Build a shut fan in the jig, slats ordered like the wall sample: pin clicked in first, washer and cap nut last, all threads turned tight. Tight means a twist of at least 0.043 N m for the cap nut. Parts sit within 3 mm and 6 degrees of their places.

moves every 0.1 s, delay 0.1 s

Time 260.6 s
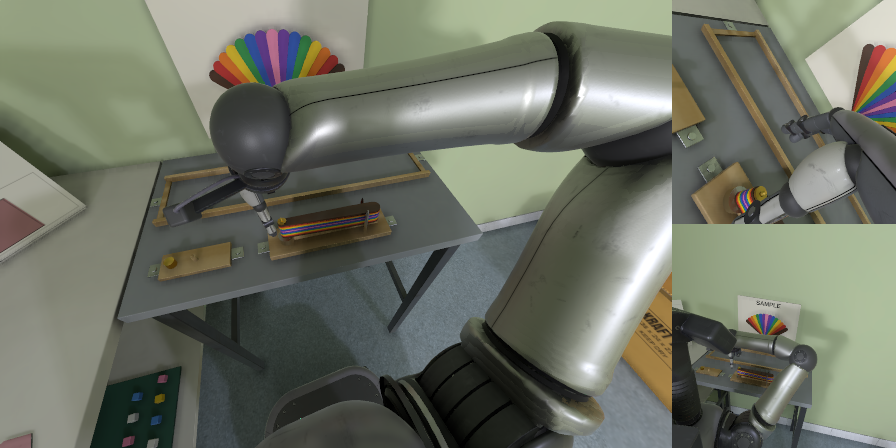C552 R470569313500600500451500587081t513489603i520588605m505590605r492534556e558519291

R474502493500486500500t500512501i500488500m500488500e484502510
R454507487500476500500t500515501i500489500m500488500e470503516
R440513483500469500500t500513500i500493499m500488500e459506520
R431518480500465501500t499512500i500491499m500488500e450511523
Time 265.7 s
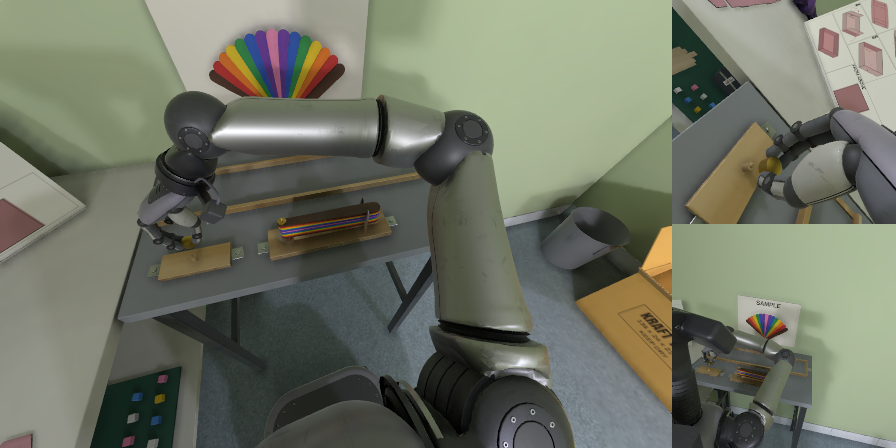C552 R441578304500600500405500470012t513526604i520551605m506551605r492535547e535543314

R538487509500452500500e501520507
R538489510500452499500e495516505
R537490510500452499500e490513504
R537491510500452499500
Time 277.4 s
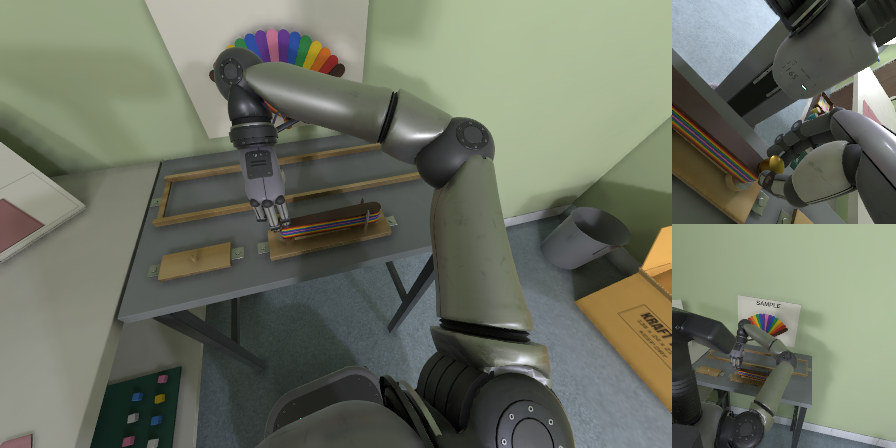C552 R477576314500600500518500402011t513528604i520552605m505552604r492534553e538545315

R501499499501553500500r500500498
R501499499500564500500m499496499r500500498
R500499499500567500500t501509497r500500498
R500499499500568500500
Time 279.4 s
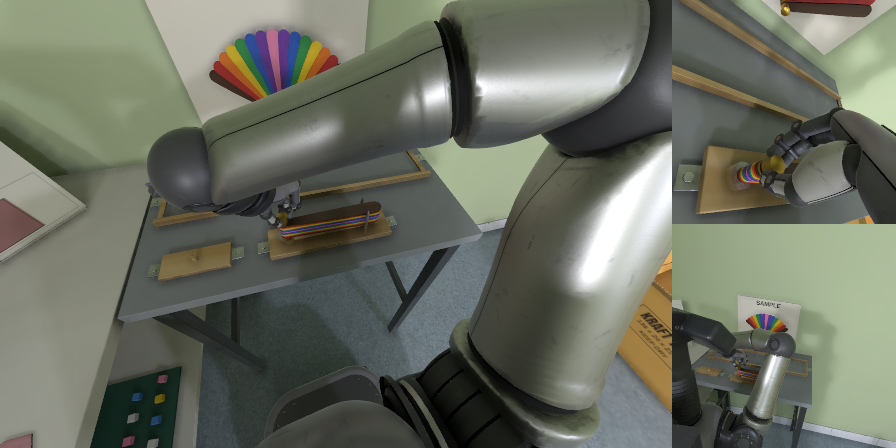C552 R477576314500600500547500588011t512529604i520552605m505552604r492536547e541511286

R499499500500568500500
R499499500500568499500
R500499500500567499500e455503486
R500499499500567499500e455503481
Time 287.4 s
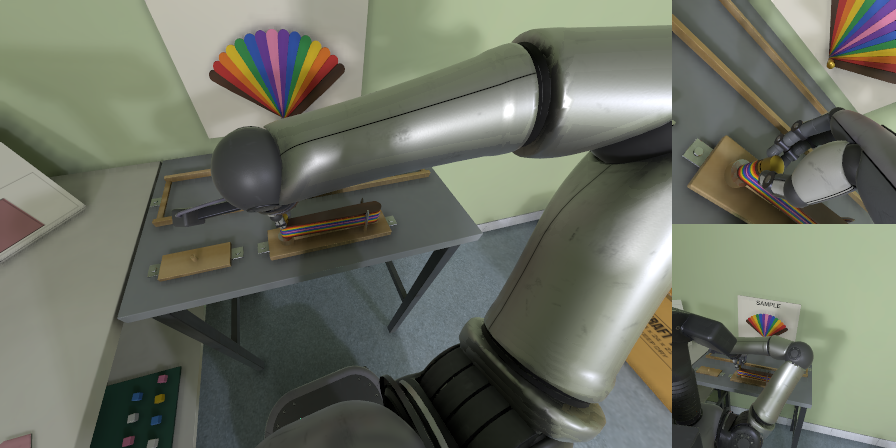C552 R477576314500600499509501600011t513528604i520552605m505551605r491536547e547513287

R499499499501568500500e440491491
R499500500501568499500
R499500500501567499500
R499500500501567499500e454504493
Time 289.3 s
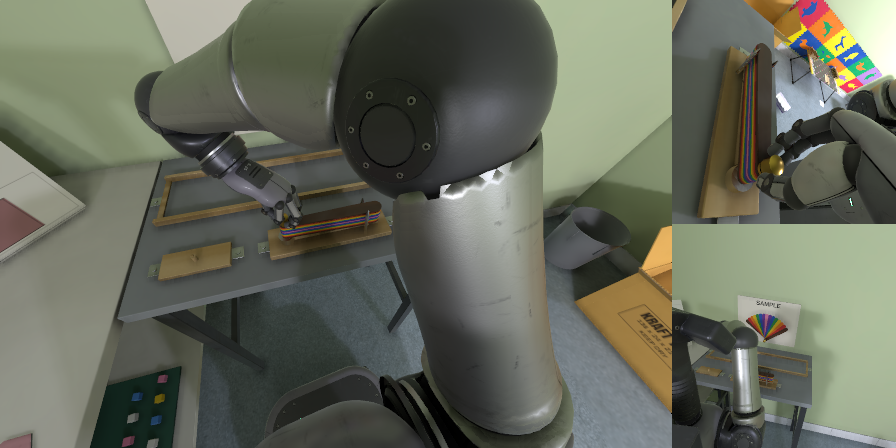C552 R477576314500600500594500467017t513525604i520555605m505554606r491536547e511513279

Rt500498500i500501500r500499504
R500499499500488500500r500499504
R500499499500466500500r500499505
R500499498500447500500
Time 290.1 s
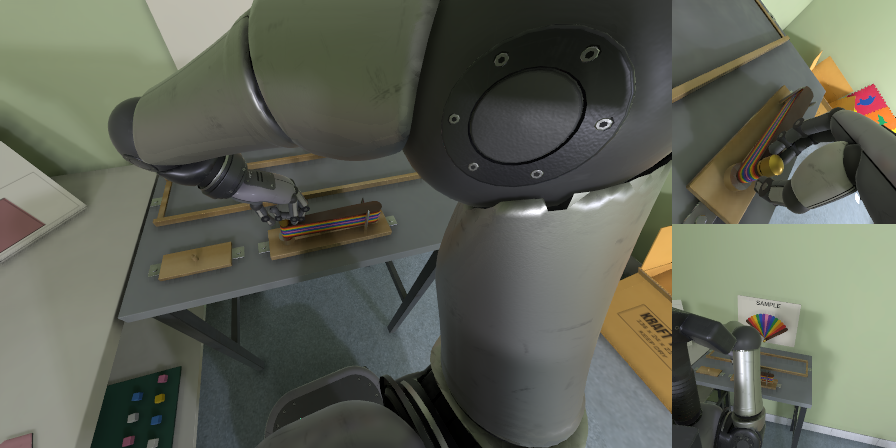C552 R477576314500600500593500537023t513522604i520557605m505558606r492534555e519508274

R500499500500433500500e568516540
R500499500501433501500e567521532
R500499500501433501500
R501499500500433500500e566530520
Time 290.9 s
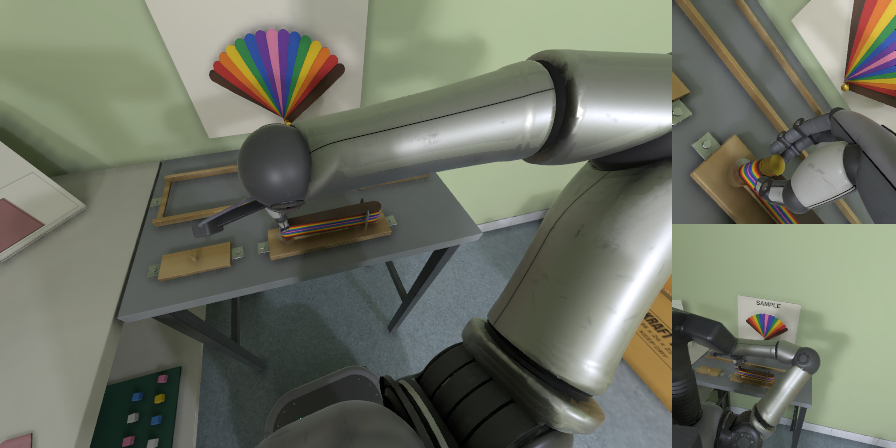C552 R478576313500600499459501591023t513522604i520557605m505558606r492533556e563523293

R500500501501432500500
R500499502501432501500
R500499502500432501500
R499500502500432500500
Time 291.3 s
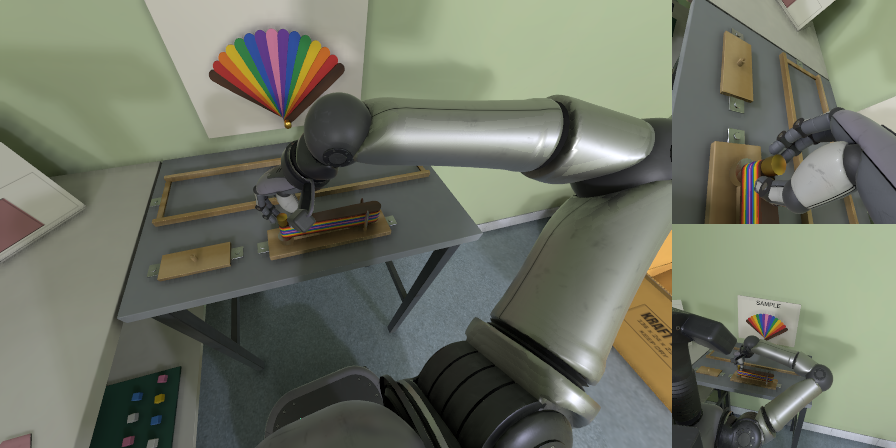C552 R478576313501600500403501524023t513522604i520557605m505558606r492533556e573541300

R499500501500432500500
R498500500500432501500e465516528
R498499499500431501500
R498499499500431501500
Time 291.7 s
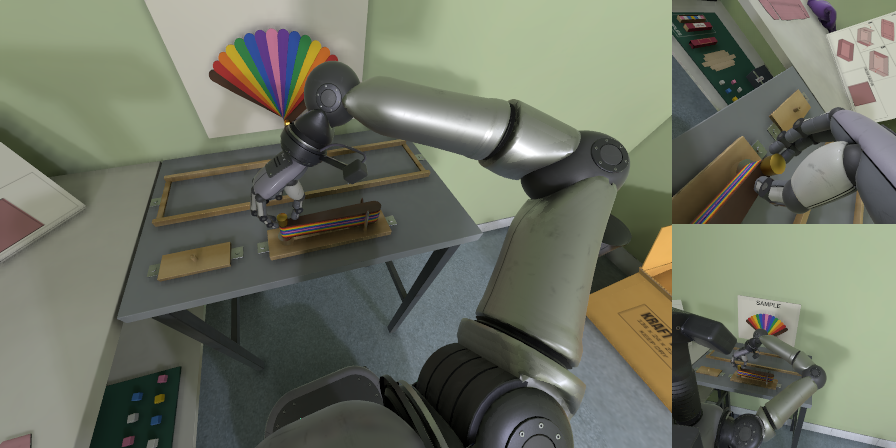C552 R478576314501600500415501447023t513522604i520557605m505558606r492533556e563547309

R498499499500431501500
R498500500500432500500e443506517
R498500499500432500500e445498509
R499500499500444500500t500504500i500496500m500494499e456490502
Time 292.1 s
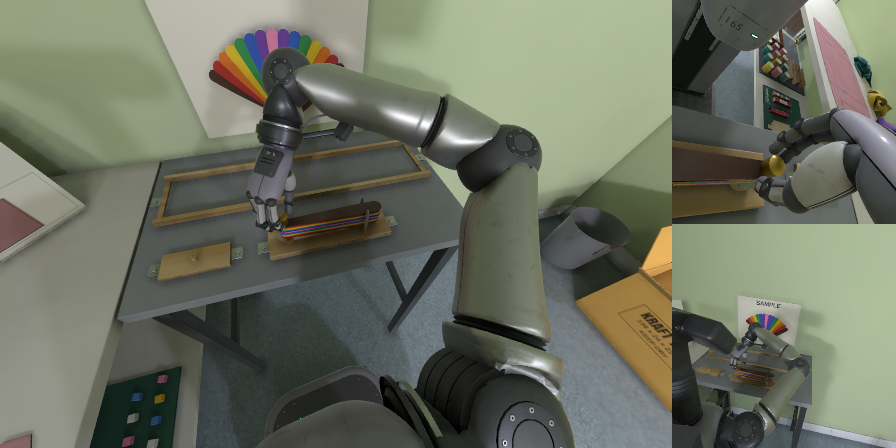C552 R477576314500600500481500402023t513522604i520557605m505558606r492533556e544548315

R499499499500466500500
Ri500495500m500495500
Rt500503500i500495500m500496500
Rt500503500
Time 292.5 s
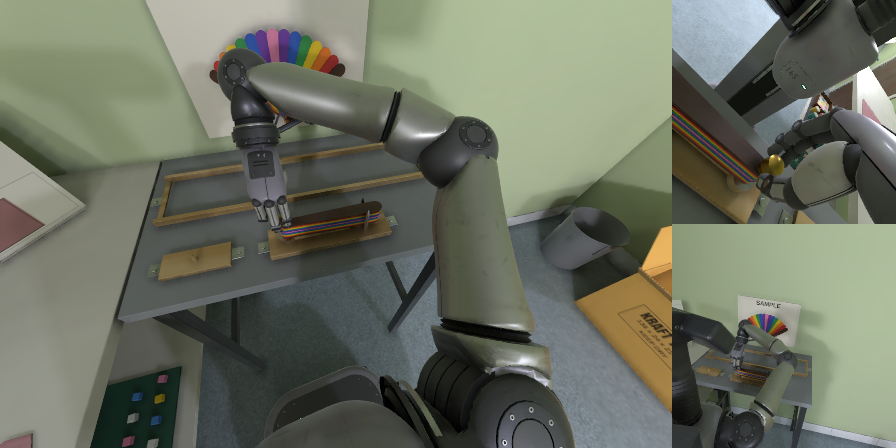C552 R477576314499600500521500402015t513525604i520553605m505553605r492533556e538545315

Rt500503500i500501500m501500500
Rt500502499i500498499m500499499
Rt500506498i499496498m500496498r500501498
Rt501510497i499493498m499494498r500500497
hold
R500499499500512500500r500500498
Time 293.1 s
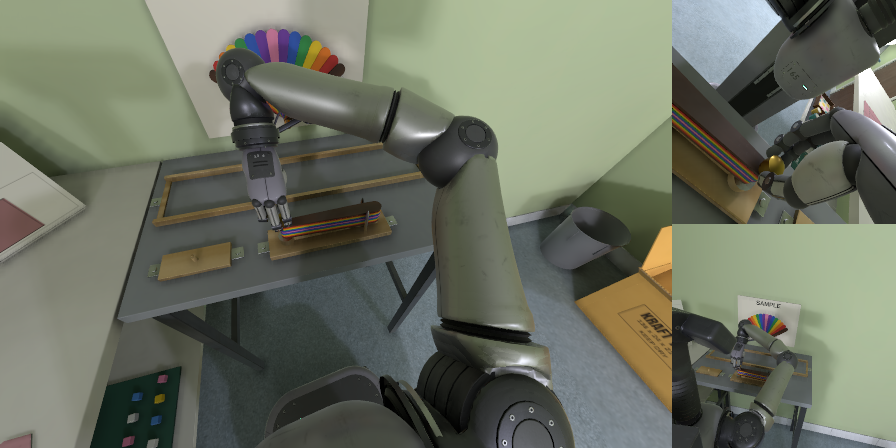C552 R477576314500600500521500402011t513527604i520551605m505551605r492534553e538545315

R500499499500533500500r500500498
R501499499500553500500r500500498
R501499499500564500500r500500498
R501500499500567500500
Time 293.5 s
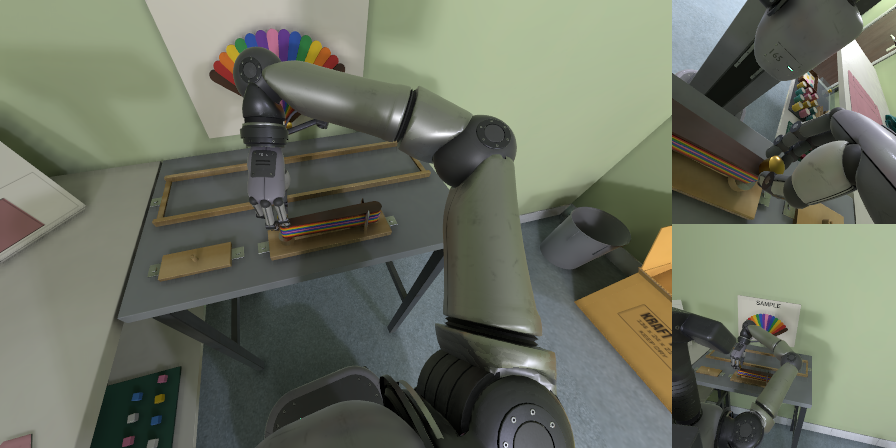C552 R477576314500600500490500401011t513527604i520550605m505550605r492534551e545545314

R500500499500568500500r500500498e554495479
R500499499500568500500
R500499499500568501500
R500499498500568501500r500501499e537485469
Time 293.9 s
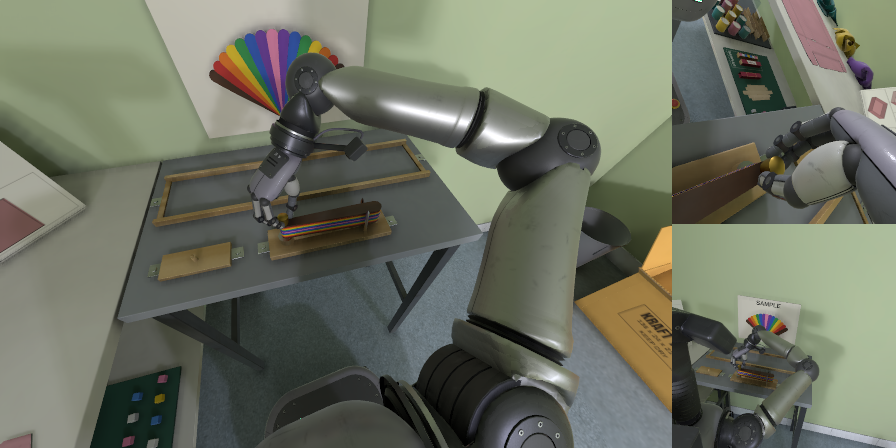C552 R478576314501600501421501438011t512527604i520550605m504551605r492534549e563542307

R500500498500568501500
R500500498500568501500
R499499498501568501500r499501499e500458464
R499499498501568500500e486453466
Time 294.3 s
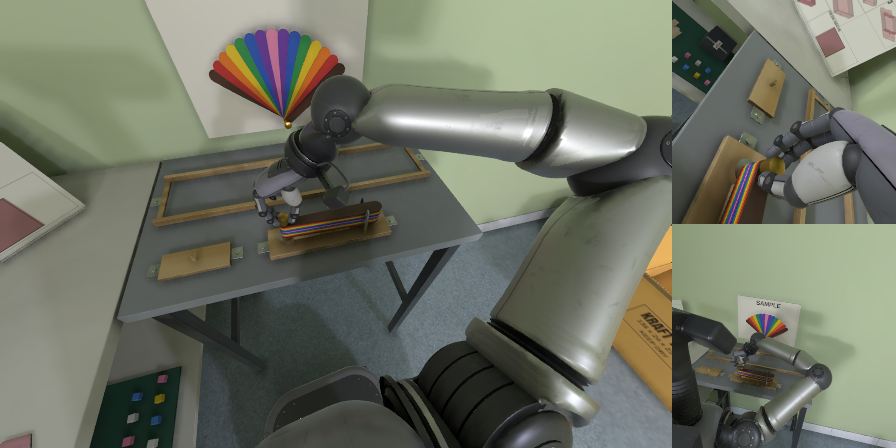C552 R478576314501600500401501514011t512527604i520550605m504551605r492535548e573535297

R499500498501568500500e474460478
R499500499501569500500e464472494
R499499500502569500500e454476502
R498499500502569500500
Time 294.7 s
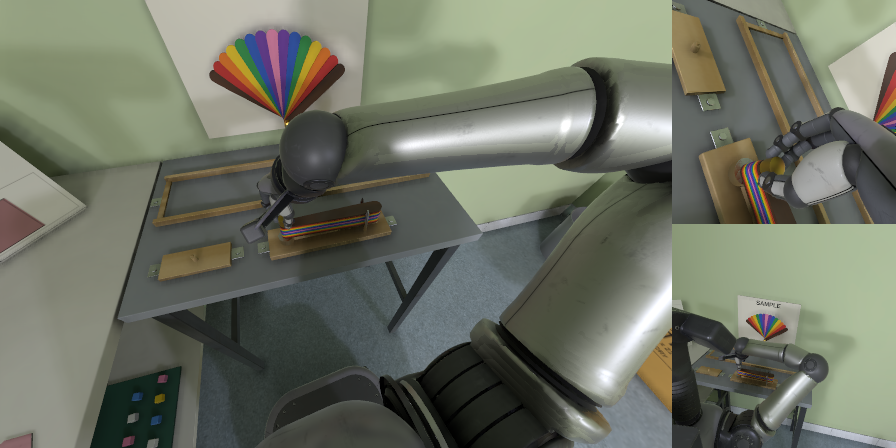C552 R478576313501600499441501581011t512527604i520550605m504551605r491536547e566522289

R498499500502568500500e437470489
R498500499501568500500
R498500499501568500500e436484487
R498500500501568500500
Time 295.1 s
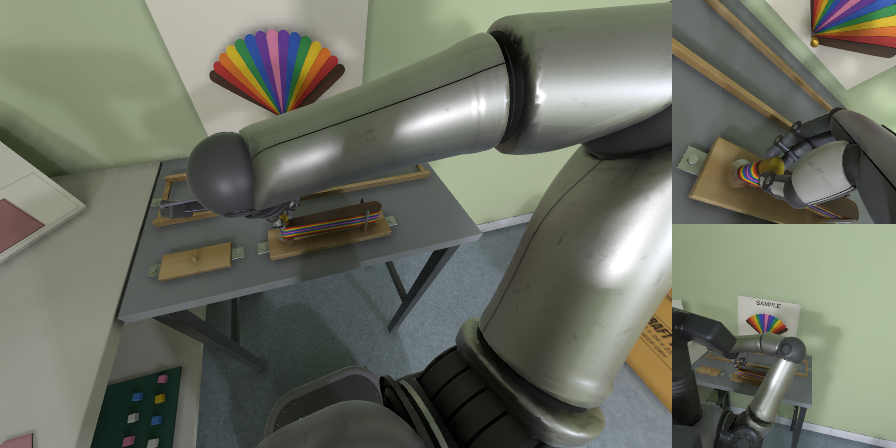C552 R477577314500600499519501598011t512527604i520550605m504550605r491536547e546512286

R498500500501567499500
R498499500500567500500
R498500500500567500500
R499500500500567500500e456506492
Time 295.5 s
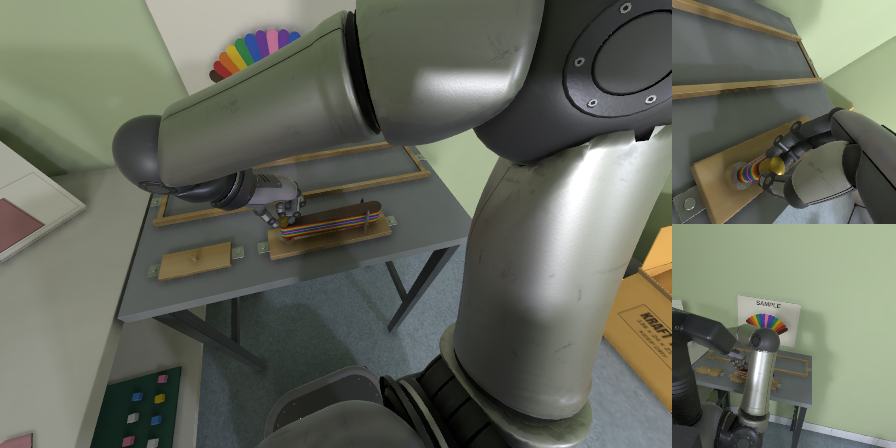C552 R477577314500600500584500554011t512527604i520550605m504551605r491536547e527510282

R499500500500567499500e457506486
R499499500501555499500e464505485
R498499500501534500500
hold
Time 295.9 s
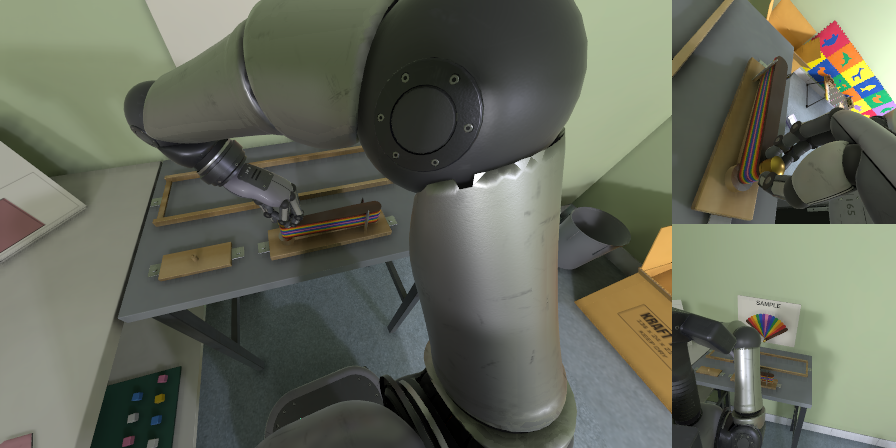C552 R477577314500600500598499479011t512527604i520550605m504551605r491536547e512512279

hold
hold
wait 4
R499500500
hold
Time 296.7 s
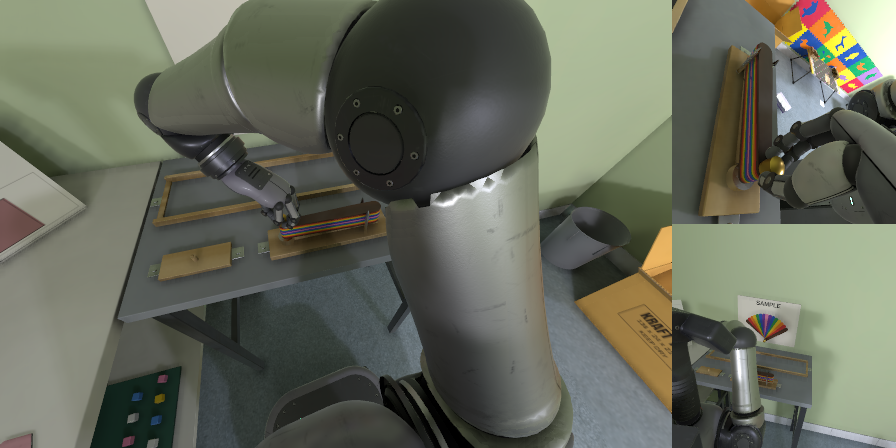C552 R477577314500600500594500467011t512527604i520550605m504551605r491536547e510513278

hold
Rt501505499i499498499m500498499
Rt500499500i500499500m500499500
Rt500498500i500501500m500501500
Rt500497500i500503500m500503500
Rt500497500i500504500m500504500
Rt500497500i500504500m500504500
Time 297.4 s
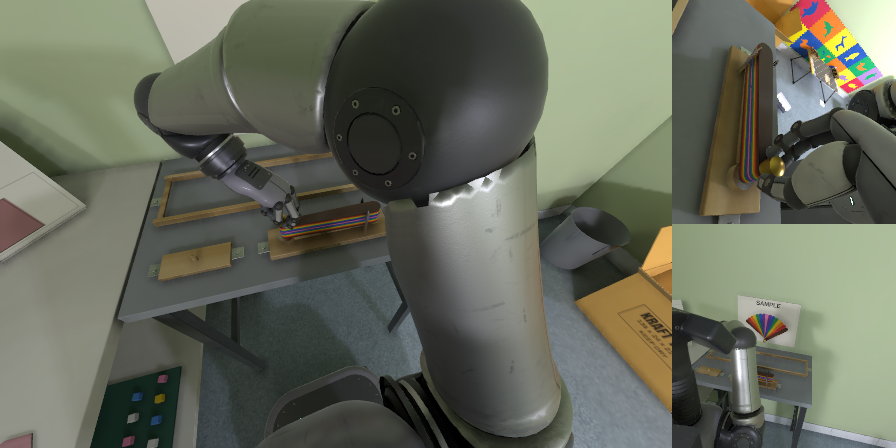C552 R477577314500600500594500467015t512525604i520552605m504552605r491536547e510513278

Ri500504500m500504500r500499502
Rr500499504
Rt501499500m501501500r501498505
Rr500499505
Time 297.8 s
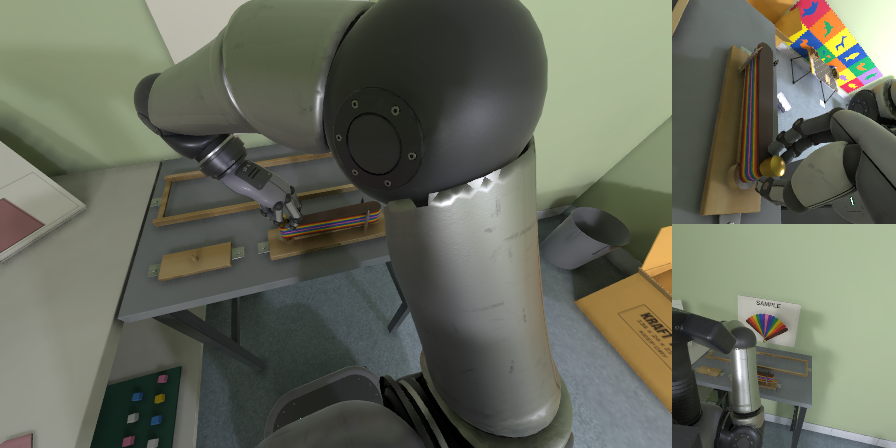C552 R477577314500600500594500467022t512522604i520557605m505557605r491535549e510513278

R500499499500488500500r500500504
R501500499500467500500
R501499499500447500500
R501499498500436500500e527484484
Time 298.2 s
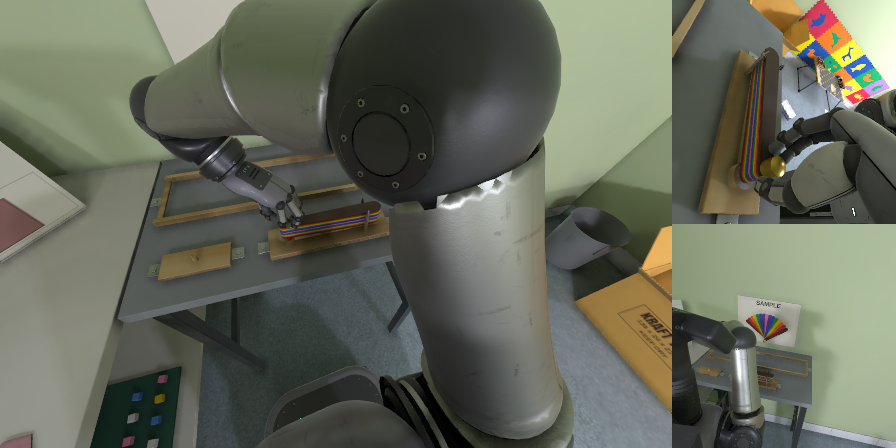C552 R477577314500600500598500480023t513522604i520557605m505557605r491534555e511512276

R501499498500433500500e542487498
R501500498500432499500e557496521
R501500499500432500500e566507538
R500499501500433501500e569516541
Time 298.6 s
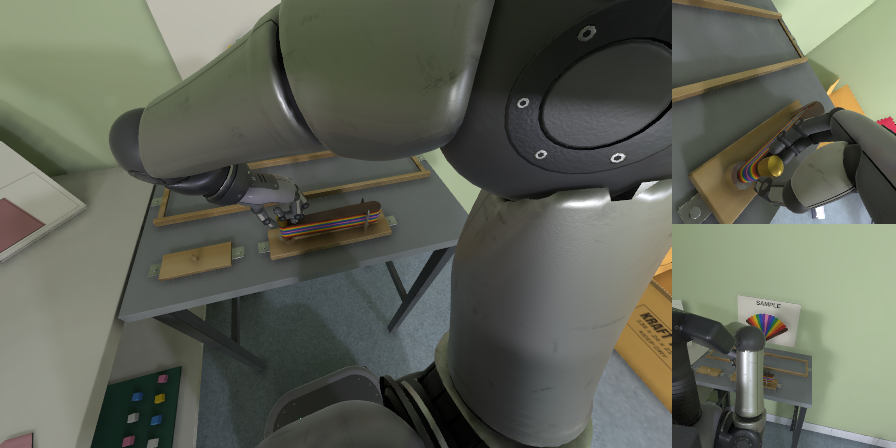C552 R477577314500600500584500555023t513522604i520557605m505557605r491534555e524507275

R500498501500433501500e567520532
R500499501501433501500
R500499500501433500500e565529519
R500500500500433500500
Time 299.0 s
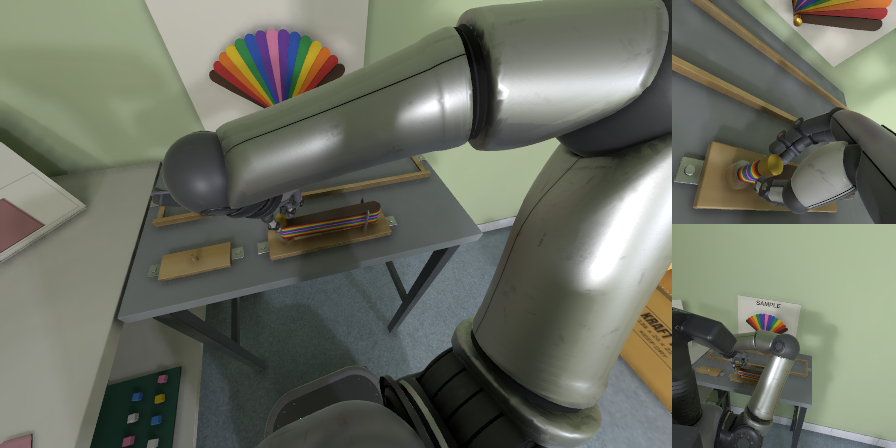C552 R477577314500600499518501598023t513522604i520557605m505557605r491534555e547513287

R500500500500433500500
R500500501500432500500
R500499501501432500500
R500499501501432500500
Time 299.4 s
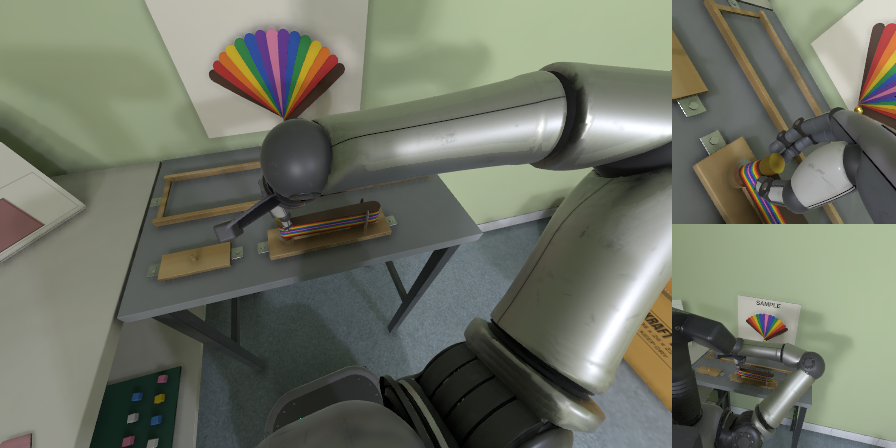C552 R477577314500600499442501581023t513522604i520557605m505557605r491534555e567526293

R500499501501433500500
R499500501500432501500
R498500501500432501500e487529527
R498500501500432501500
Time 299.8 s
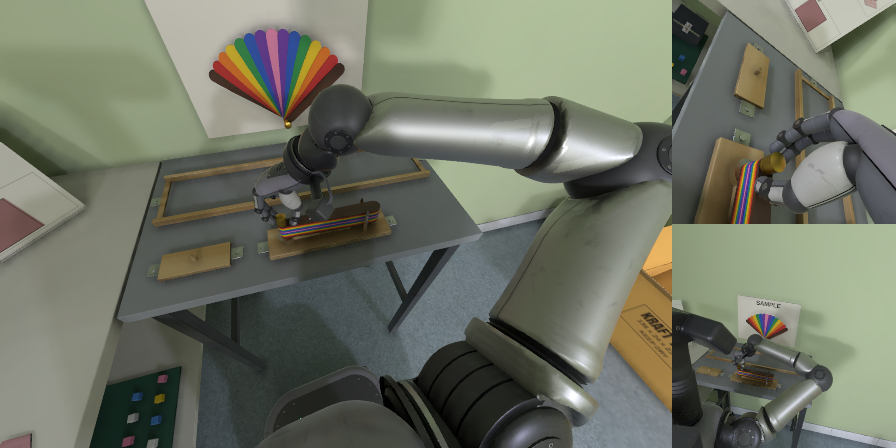C552 R478577314501600500401501515023t513522604i520557605m505557605r491534555e573540300

R498499500500431501500
R498499500500431501500e456512527
R498499499500431501500
R498500499500432500500
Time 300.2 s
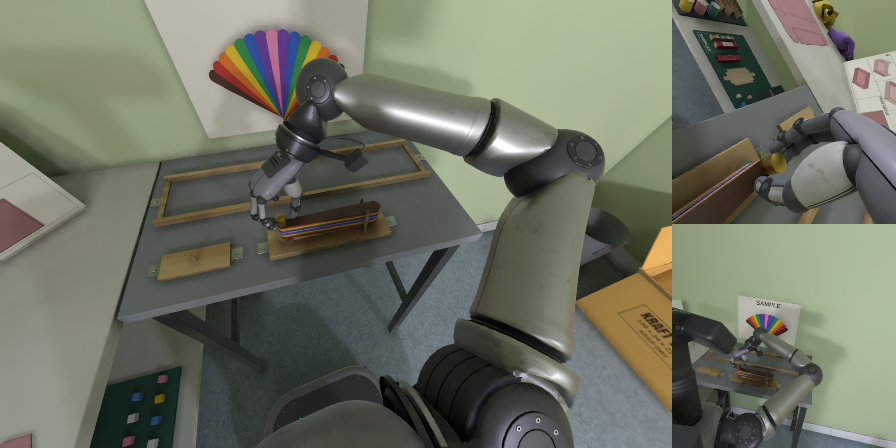C552 R477577314501600500421500438023t513522604i520557605m505557605r491534555e563546309

R498500498500432500500e443505516
R498500498500432500500
R498499498500444500500t500504500i500495500m500495500e455496504
R499499499500466500500
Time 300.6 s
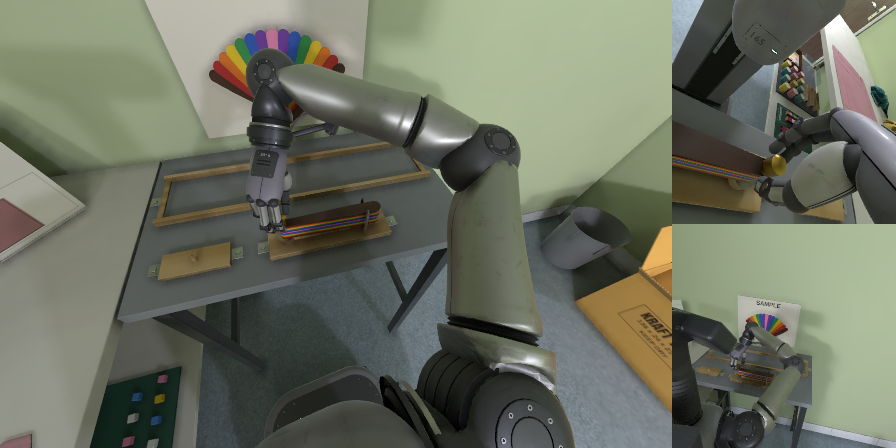C552 R477577314500600500491500400023t513522604i520557605m505557605r491534555e544548315

Ri500495500m500495500
Rt500503500i500495500m500495500
Rt500503500m500499500
Rt500501501i500499500
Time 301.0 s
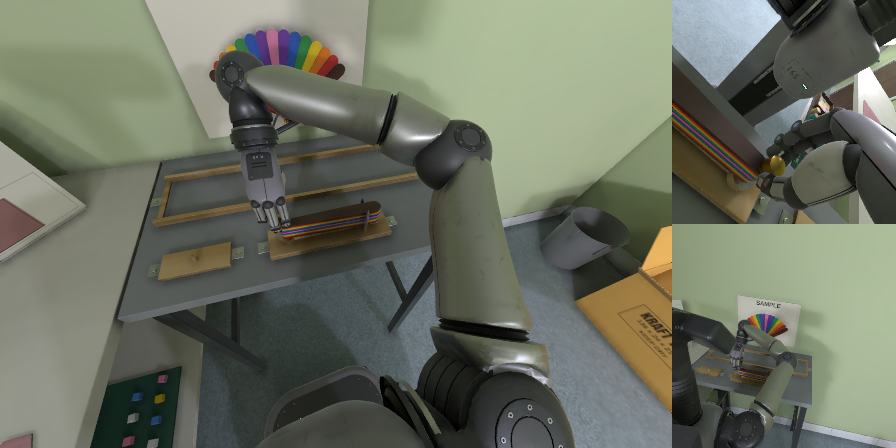C552 R477577314500600500521500402014t513526604i520552605m505552606r491534555e537547315

Rt500506498i499497499m500496498
Rt501513496i498493498m499492497r500500498
hold
Rt501513496i499492497m500492497r500500498
R499499499500512500500r500500498e508491496
R500499499500533500500r500500498
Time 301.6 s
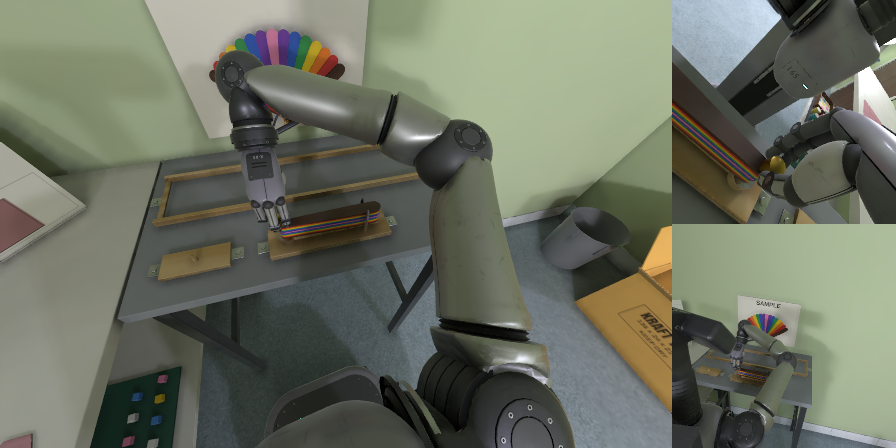C552 R477577314500600500520500402010t513527604i520550605m505550605r491534553e538546315

R501499500500553500500r500500498
R501499500500563500500t501514495r500500498
R501499500500567500500t502516494i498493497m499491496r500500498
R501499500500568500500t502518493i498492497r500501498
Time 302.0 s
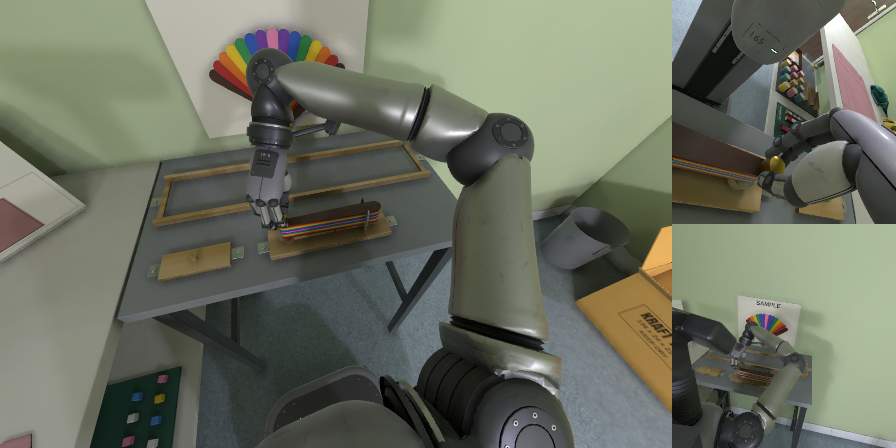C552 R477577314500600500471500404010t513527604i521549605m506550605r491534551e549543313

R501499499500568500500t502519493i498491497m499490496r500501498
R501500499500568500500t502518493r500501498
R501500499500568501500e537485469
R500499498501568501500
